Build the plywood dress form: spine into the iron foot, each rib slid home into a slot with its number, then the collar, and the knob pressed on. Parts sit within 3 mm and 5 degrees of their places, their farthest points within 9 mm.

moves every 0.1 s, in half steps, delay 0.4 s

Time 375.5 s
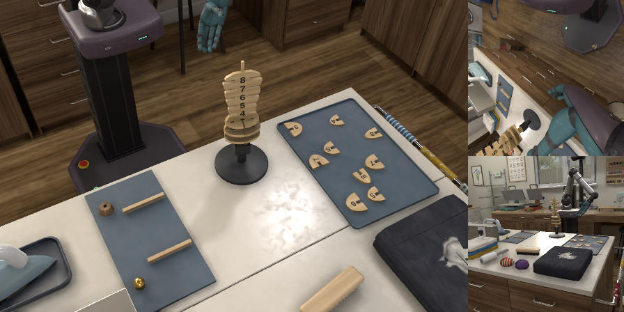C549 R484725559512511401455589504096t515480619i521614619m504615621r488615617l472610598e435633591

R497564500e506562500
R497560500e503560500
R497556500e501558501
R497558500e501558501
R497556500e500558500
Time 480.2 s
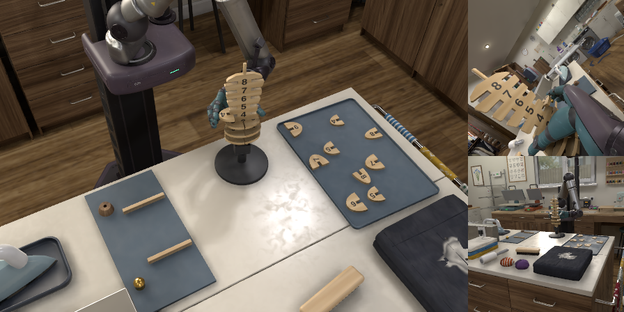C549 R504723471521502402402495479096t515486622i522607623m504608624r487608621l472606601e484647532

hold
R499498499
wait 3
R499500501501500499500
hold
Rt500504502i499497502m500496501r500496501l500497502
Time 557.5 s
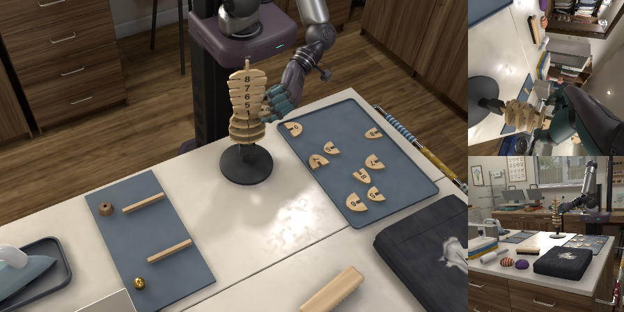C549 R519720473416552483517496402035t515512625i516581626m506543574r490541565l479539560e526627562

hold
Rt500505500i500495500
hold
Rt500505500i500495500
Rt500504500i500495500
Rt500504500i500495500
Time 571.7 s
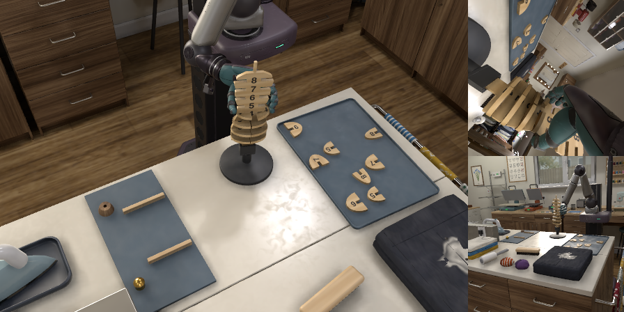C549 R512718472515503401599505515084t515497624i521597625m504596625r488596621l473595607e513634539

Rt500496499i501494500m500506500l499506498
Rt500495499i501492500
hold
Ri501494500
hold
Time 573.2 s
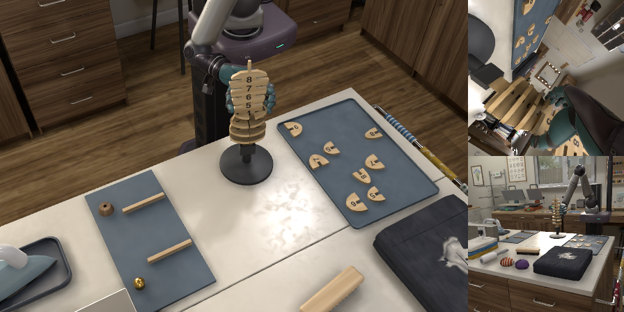C549 R511718473513501401599507513080t515499624i521594625m504593625r488593621l472594607e513634538

R496500502t501525500i500484501m500495500
R496500502500500503500t501533497i500478500m500493499
Rt501528498i500479500m500496500
R496500502500502503500t501524498i500481500m500496500r500497500l500498500
R496500502t501497499i500496500m500503500r500502500l500502499
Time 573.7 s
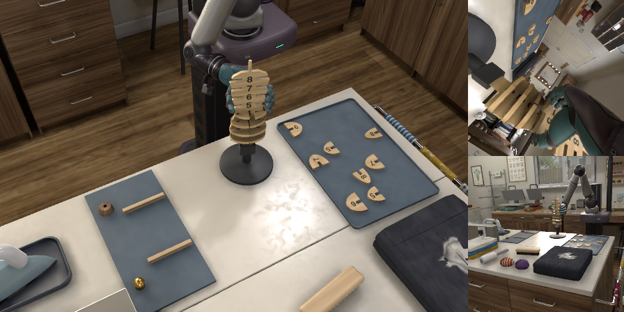C549 R511718473513500401599508513074t515503624i520595625m504590625r488588621l472589609e513634538

R496498502499502501500m500503500
Rt501496499r500503501l501501500
Rt500502500m500500501r500496500l500497501
Rt500509501i500495501m500497500r500493500l500495501
Rt500518500i500491501m500495500
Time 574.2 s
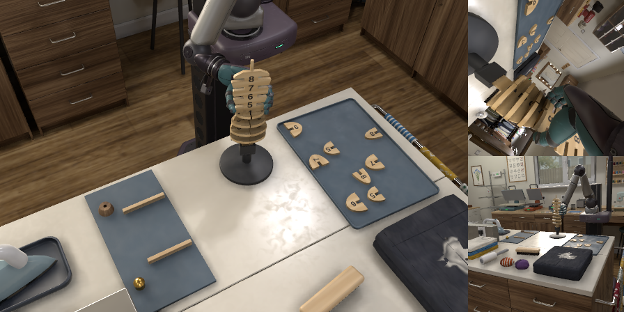C549 R510718472512501401599509512068t514506625i521590625m504588625r488588621l472588609e513634538

Rt501525498i499486500m500493499r500497500
Rt501529496i499483499m500493499r500496500
Rt502542491i499476498m500490499r500494500
Rt502543490i500476498m500489498r500493500l500499500
Rt502544489i500475497m500487498l500496500
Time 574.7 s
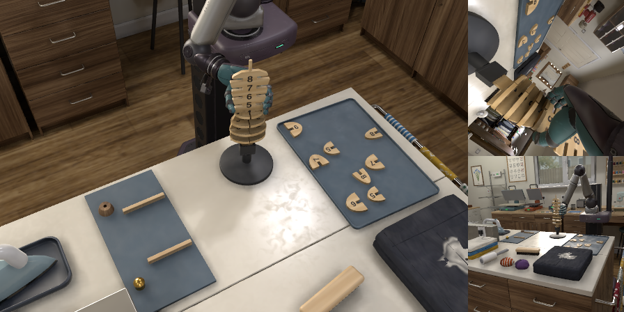C549 R510718472512500401599510512068t516506624i521590626m504587625r488587622l472586610e513634539

hold
Rt502544488
Rl500499500
hold
hold
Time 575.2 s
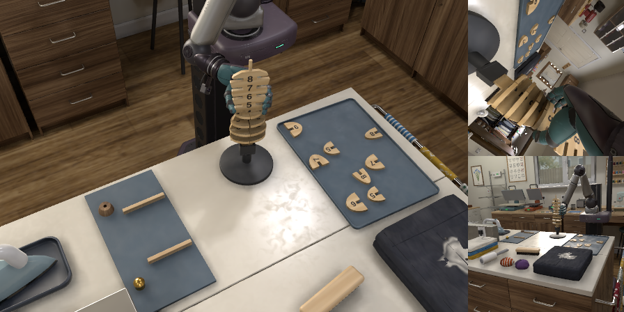C549 R510718472511500401599510511063t516509624i521587625m504586625r487587622l472584609e513634538

Rt500523497i499487499m500493499r500496500
R500500506t500501500i500499500m500499500r500499500
R499500513t500499500i500502500m500502500r500502500l500501500
R496498526t500497500i500504500m500504500r500504500l501502500
R493498550t500492499i500508500m500508500r500508500l500508499
R493498571500498500500t500481498i500513500m500519500r500515500l500515496
R503498586501488501500i500513498m500517499r500514499l500515494
R521498591501474501500t499491499i500507499m500509500r500508500l500511495
R547496585503456505500i500504499r500504500l499506497
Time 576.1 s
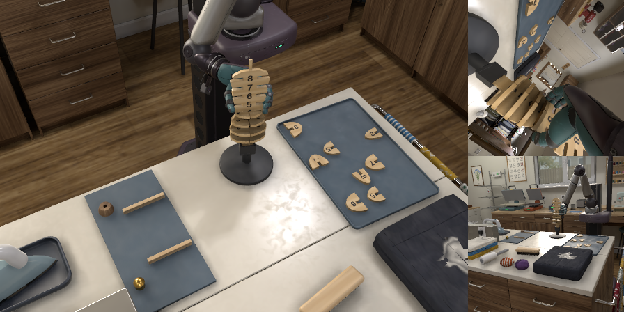C549 R510718473512500401599510512069t516505624i521589625m504589625r487589622l472585609e513634539

R572494578503440508500e511490521
R597492571503428511500e524488530
R615490566505420512500t500501500
R631490561505418515500
R642488557502418518500
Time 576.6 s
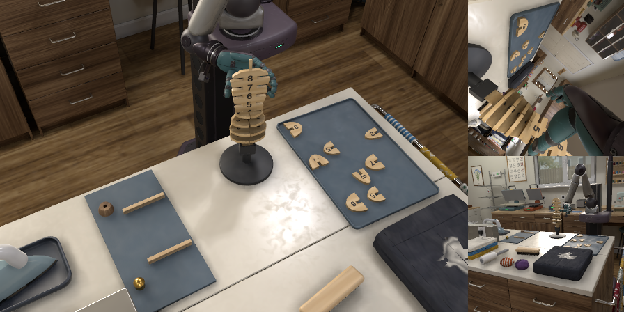C549 R512718488522501402597511522096t515487623i521605624m504607626r487606622l472603603e511632542

R653488554501424520500
R657486552498430523500
R661486551497438524500
R659486551496446523500
R644488546494458522500
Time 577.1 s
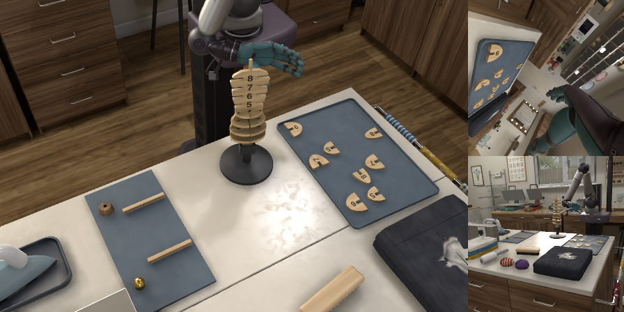C549 R536717501565508424574517565096t515488623i521606624m504606626r487607622l471604602e516629550

R625488540494470519500
R594490530495482514500
R564492522496490510500
R536494514
hold
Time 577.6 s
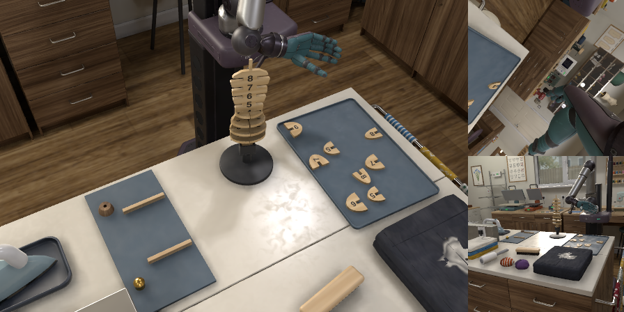C549 R564715511587518454541526587096t515488623i521606624m504606626r487607622l471604602e520625563

hold
hold
hold
B500501500
B500509500
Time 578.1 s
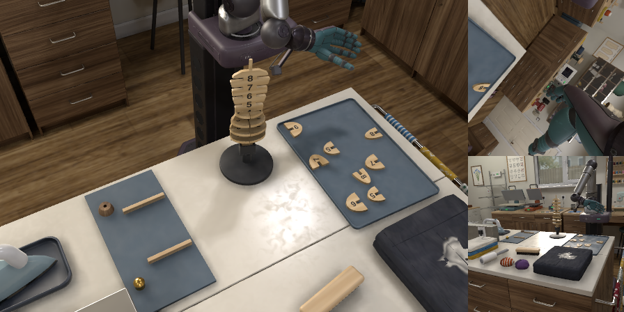C549 R580714516590524463529531590096t515488623i521606624m504606626r487607622l471604602e520624568

B500523500
B500534500
B500534500
B500522500
hold
hold
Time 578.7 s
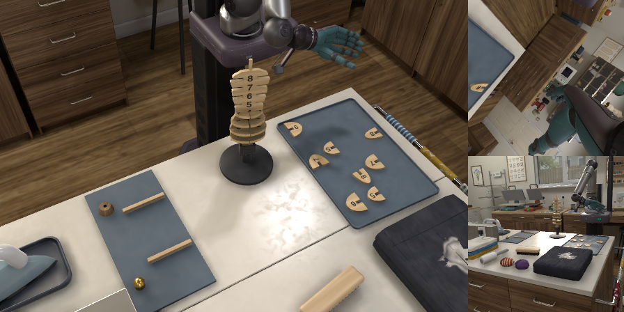C549 R583714517590524463529531591096t515488623i521606624m504606626r487607622l471604602e523624570

hold
hold
hold
hold
hold
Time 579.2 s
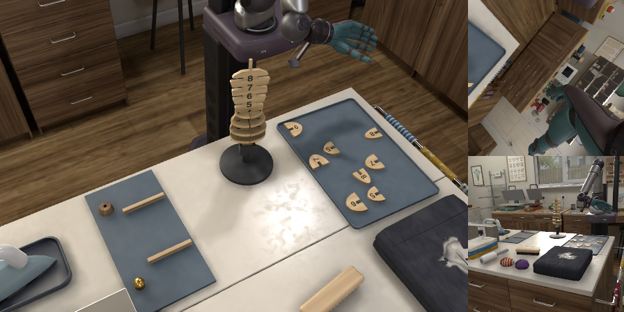C549 R592714523590524463529531590096t515488623i521606624m504606626r487607622l471604602e531624575

hold
R501506501500500506500
R507514501501498511500
R516532501504494522500
R519552493505490534500
R514580475509480543500
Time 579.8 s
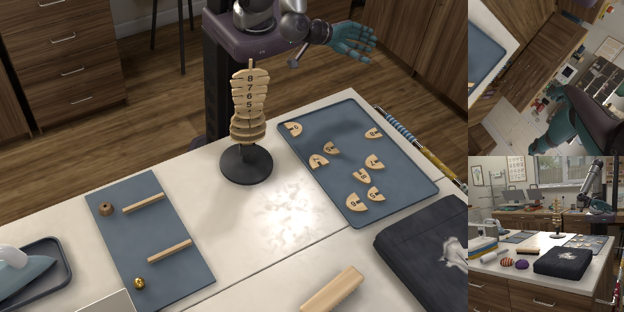C549 R592714523590524463529531590096t515488623i521606624m504606626r487607622l471604602e531624575

R502600453511470548500
R479612425517460544500
R456616402520452534500
R436610386524448524500
R420604380528446517500
